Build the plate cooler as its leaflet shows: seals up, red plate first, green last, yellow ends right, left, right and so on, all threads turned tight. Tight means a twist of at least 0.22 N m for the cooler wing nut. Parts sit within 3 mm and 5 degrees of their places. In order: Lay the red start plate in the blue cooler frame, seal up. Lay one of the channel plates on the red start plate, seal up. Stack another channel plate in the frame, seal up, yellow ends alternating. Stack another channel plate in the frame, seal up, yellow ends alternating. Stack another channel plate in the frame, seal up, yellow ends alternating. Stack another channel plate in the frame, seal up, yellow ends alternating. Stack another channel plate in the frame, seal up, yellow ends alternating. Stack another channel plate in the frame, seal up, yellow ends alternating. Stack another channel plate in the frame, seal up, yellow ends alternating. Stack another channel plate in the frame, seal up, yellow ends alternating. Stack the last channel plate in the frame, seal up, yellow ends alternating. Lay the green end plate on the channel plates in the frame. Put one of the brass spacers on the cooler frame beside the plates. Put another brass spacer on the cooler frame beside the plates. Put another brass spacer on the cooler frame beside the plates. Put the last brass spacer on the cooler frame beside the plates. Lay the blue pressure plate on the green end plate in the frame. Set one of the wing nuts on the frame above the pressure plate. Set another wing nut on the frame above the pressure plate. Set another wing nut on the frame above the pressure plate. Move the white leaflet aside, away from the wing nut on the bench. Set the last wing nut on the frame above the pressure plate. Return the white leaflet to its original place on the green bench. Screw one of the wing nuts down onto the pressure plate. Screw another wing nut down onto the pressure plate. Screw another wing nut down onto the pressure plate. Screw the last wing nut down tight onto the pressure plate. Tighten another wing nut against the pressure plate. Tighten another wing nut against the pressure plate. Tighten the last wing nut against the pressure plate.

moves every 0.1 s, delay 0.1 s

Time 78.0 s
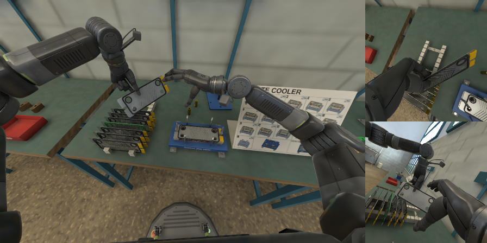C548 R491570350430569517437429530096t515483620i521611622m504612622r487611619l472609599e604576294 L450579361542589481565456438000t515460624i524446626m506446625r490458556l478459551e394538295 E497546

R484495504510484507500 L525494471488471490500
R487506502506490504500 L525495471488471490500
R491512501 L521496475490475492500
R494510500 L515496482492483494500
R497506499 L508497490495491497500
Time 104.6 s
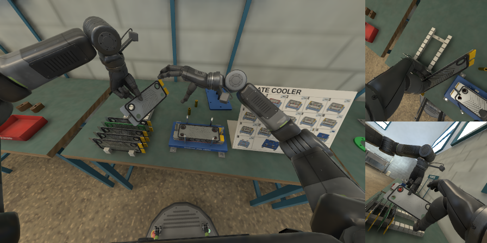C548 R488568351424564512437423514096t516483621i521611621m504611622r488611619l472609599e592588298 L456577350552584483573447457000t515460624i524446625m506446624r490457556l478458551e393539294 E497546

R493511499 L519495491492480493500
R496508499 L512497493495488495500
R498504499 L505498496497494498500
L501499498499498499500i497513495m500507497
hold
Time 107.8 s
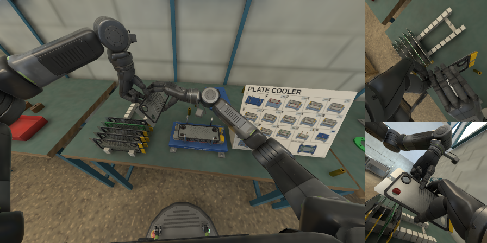C548 R470584353420559509442420514085t519498626i523600625m503596625r485597623l471602603e576600298 L464576346564576492576435491000t515460624i525447626m507446625r490457556l478458551e396540296 E497546

Rt498518502m501493500l501498501
Rm501494500r501495500
Lt502486495i496510496m499505498
Lt501495498i499504498m500502499
Lt500501500i501500500m500499500
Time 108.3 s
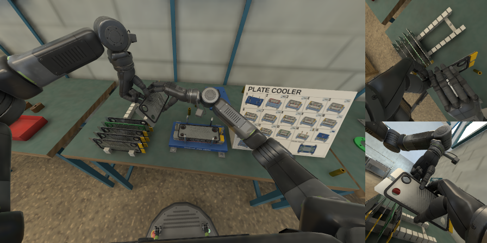C548 R470584353420559509442420514084t519497626i522600625m503594625r485596622l472600604e576600298 L464576346564576492576435491000t515461624i524447626m506446625r490457556l478458551e396540296 E497546

Lt500501500i501499500
Lt500501500i500498500m500498500
Lt500502500i500498500m500498500
Lt500506500i500493500m500494500r500501501l500501501
Lt500507500i500489500m500491500r500501502l501502503
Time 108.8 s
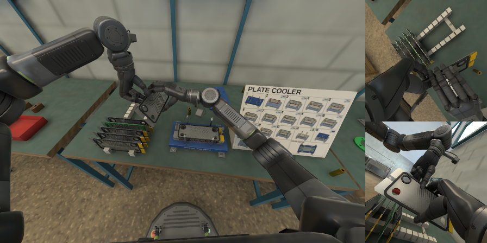C548 R470584353420559509442420514084t519497626i522600625m503594625r485596622l472600605e576600298 L464576346564576492576435491005t515463624i525443626m507443625r490457556l478458551e396540296 E497546

Li499492499r500502506l501502506
Lt500503500i499497499m500497500r500501504l500501504
R501499499 L500498499i499501500r500503504l500500502
R502500499 L497495499r500501505l500500502
R504501498 L493491500
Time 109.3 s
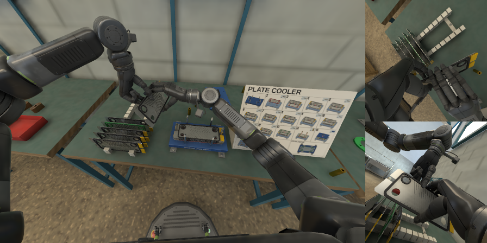C548 R470584353420559509442420514084t519497626i522600625m503594625r485596622l472600605e576600297 L464576346564576492576435491019t515470624i524436625m507436625r490460562l478461556e396540296 E497546

R510504497501497499500e506499499 L486485501501502501500e495491495
R517508496503492496500 L480482502503506503500l501500502
R523510495507484492500 L476490503507516505500r500500501
R527509494510477489500 L473503505510525508500
R528507494512472487500 L472513506513531510500
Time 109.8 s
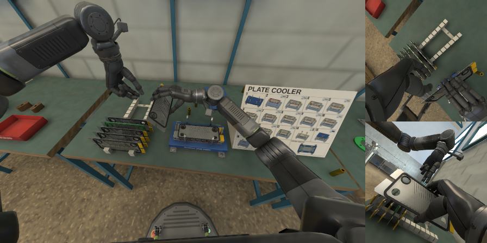C548 R480590351426567499433426493084t519497626i522600625m503594625r485596622l472600605e578597299 L452571348556582486575443468019t515470624i524436626m507436625r490460566l479461559e391537292 E497546

R528507494513469485500 L472518506515535511500
R528507493513468485500 L472520505515537512500e478510482
R528507492513469485500 L472520504515537512500e478509480
R528507492513469484500 L473520503516537512500
R529508491514468483500 L473522503516537512500
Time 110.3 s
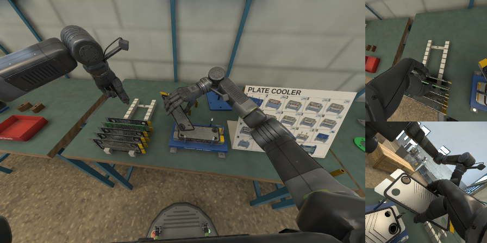C548 R496596347453586482436452440084t519498626i523600625m503594625r485596622l472600605e571581309 L436583351525595483543473414019t515470624i524436626m507436625r490460566l479461559e379543282 E497546

R529507491514468484500e485466514 L473520503515537512500
R529508491513468484500e491463511 L473522502515535512500
R529508491513469484500e496465508 L478524502512528509500
R528508491513470485500e499467506 L485526501509521506500
R525509493511475487500e502473503 L493522500505511503500
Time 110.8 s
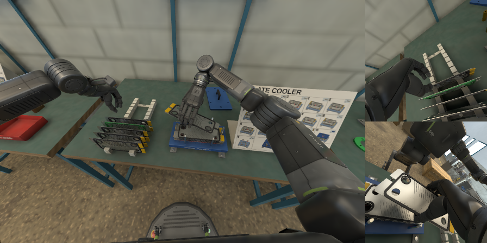C548 R512601342488599488473485405084t519498626i523600625m503594625r485596622l472600605e568564314 L423596354502600498491498400019t515470624i524436626m507436625r490460566l479461559e370551269 E497546

R520509494508480490500e501479502 L498516499502504502500
R512508496505488494500e500487501 L501508499
R505506497502495497500e499493501
R502502498
hold
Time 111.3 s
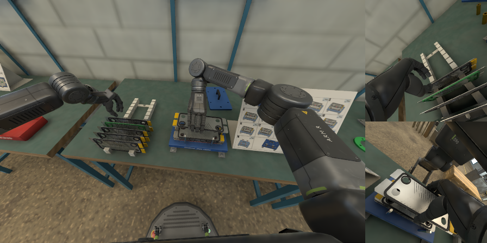C548 R518605341500600495492495400084t519498626i523600625m503594625r485596622l472600605e569558314 L422601354500600500488500401019t515470624i524436626m507436625r490460566l479461559e369553268 E497546

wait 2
R501499499
hold
L502499499
L502498499
L502498499
hold
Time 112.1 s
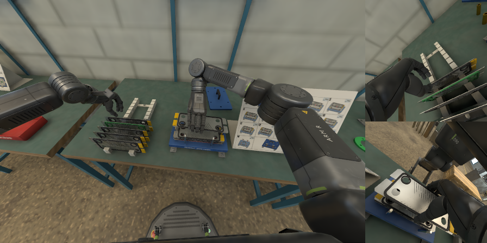C548 R518605341500600495492495400084t519498626i523600625m503594625r485596622l472600605e569558315 L422601354500600500488500401019t515470624i524436626m507436625r490460566l479461559e369553268 E497546

hold
R501503499500500498500 L501506499t500498500i500503500m500502500
R501507499501500497500e495497501 L501513499t500497499i499502499m500501500
R501512499501500497500e497495500 L501519499t501490498i499505499m500504499r500500498l500500499
R501514499e496495501 L501521499t500499500i500501500m499500500r500499500l500500501
R501517499e496499501 L501520499t500494498i500504499m500503499r500500499l500500499
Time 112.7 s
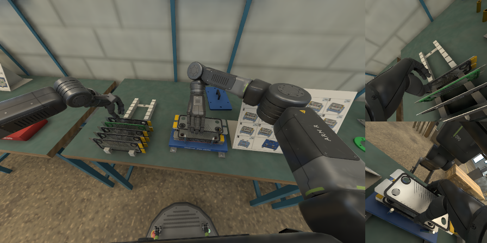C548 R518609341504600496492496400084t519498626i523600625m503594625r485596622l472600605e568557315 L422606354500600500488500401013t516466624i523439625m507438625r490460566l479461559e369555268 E497546

R501518499e496503501 L501515499t499504501i500499500m500500501r500500501l500500501
R502518499 L501511499t500498500i500501500m500501500r500501500
R501514499 L501507499t500494498i499503499m500503499r500500497l500500498
R501507499 L501503499t500502501i500499501m500500501r500500501l501500500
Lm500499501r500500501l500500501
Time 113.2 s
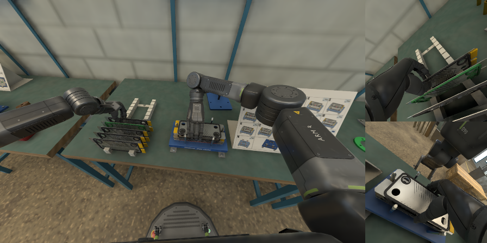C548 R518618341504600496492496400084t519498626i523600625m503594625r485596622l472600605e566559315 L422614354500600500488500401007t515463623i523441625m506440624r490460565l479461559e370557268 E497546

Lt499507502
Lt500503501
hold
hold
Rt499514502i500495501m500496500r500496500l500498501 Lt500496500i500504500m500503500
Rt500505501i500498500m500499500r500499500l500499500 Lt500494500i500506500m500505500
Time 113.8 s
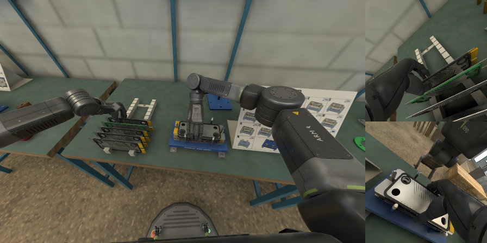C548 R518619341504600496492496400084t519498626i523600625m503594625r485596622l472600605e566559315 L422615354500600500488500401013t515467625i523440626m506439625r490460566l478461560e370558268 E497546

Rt500499500i500501500m500501500r500501500l500501499 Lt500494500i500506500m500505500
Ri500501500m500501500r500501500l500503498 Lt500494500i500507500m500506500
Rt500499500i500500501m500502500r500502500l500504498 Lt500494500m500506500
R501498499t500499500i500502500m500502500r500503500l500504498 L501498499t500497499i500503499m500501499
R501495499t499494498i500505499m500507500r500506500l500507496 L501497499t501489496i499506497m500503497r500500499l501500499
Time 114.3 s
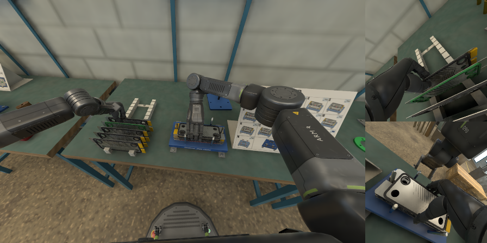C548 R518619341504600496492496400088t519496626i523602625m503596625r485598622l471601603e566559315 L422615354500600500488500401001t515462625i524446627m506446626r490460566l478461560e370558268 E497546

R501484499t498487495i499509496m501517497r501512497l501511493 L501492499t502481492i498509496m499506496r500500497l501500497
R501472499500501500500t497488495i499508496m501517496r502511497l501510493 L501484499t503475489i497510495m499508496
R500460500499502501500m501509497e501480500 L501474499r500500497l501500497
R498454500498505503500t496498499i500507497m500500499l500501499e500478501 L502466499i497509495m500506497r500500497l501500497
R493458502495512506500t498500500i500506497l500499501 L502457499t503477490r500500497
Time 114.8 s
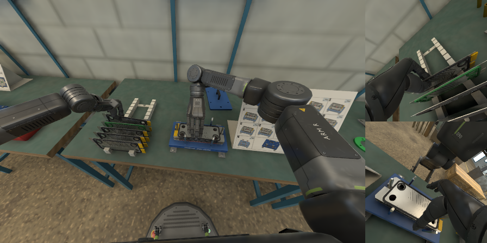C548 R518608341504600495490496401096t516483621i521607624m504614622r487611619l472613596e567554315 L422609354500600500488500401000t515461625i523448626m506448624r490460563l479461557e370556268 E497546

R489467505492520510500t498501500 L502452499r500500497l500500498e501483502
R486472507490526513500t501500499l499499501 L505451500499497498500i498512495r500500497l500500498
R484476507489529515500l500498502 L510458498496491497500
R483477507489529516500t501499500e520507494 L518470497493483494500m499508496r500499498l500499498
R483478506489529515500i500504498e524512492 L524482496490476492500
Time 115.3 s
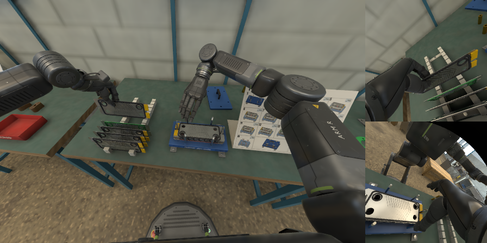C548 R509589344477596483453474416096t515483620i521609623m504612622r487611619l472610598e574552313 L425584353503600497497497400000t515460624i525447626m507446625r491461559l479461553e372546272 E497546

R482478505489530515500e527524491 L528489496488472491500
R483480505489530516500e527536489 L529493495487470491500r499499499l500499499
R483478505489530516500e527536486 L530493495487469490500
R482477505489530516500e525534484 L530493494487468490500
R482479504489530516500 L529494493488469491500t503479491i495512494r500499499l500499499
